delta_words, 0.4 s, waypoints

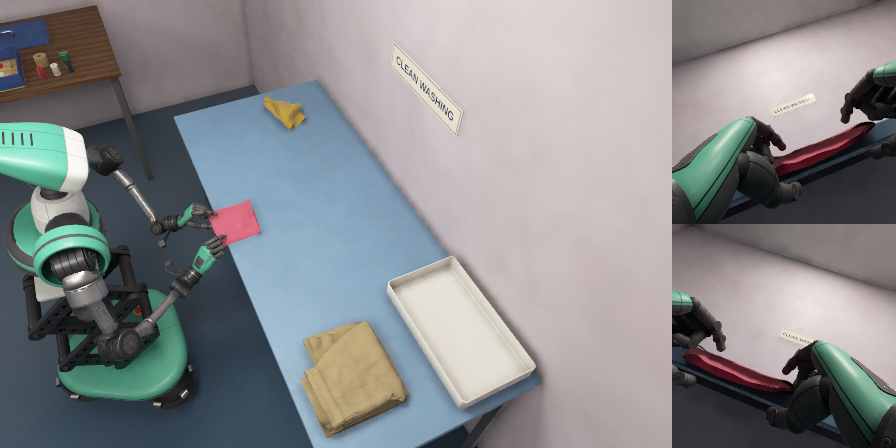R -389 1526 1152, 63 24 74, 25 -96 11, 32, tips 14 14 124, 15 79 125, 6 44 74, -9 40 66, -22 39 60. L -441 1529 1264, 97 25 1, -25 96 -12, 31, tips 15 -15 125, 15 -79 126, 7 -44 74, -10 -40 66, -22 -39 60. Base. Camera 2320, 2 77 63, 100 -2 0

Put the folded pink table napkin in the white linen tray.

R right 9 up 15 away 4 tipright 1t500500500i500500500m500500499r500500499l500500500 L right 10 up 14 away 3 tipright 1 open 1t500500500i500500500m500500500r500500500l500500499 B500500500
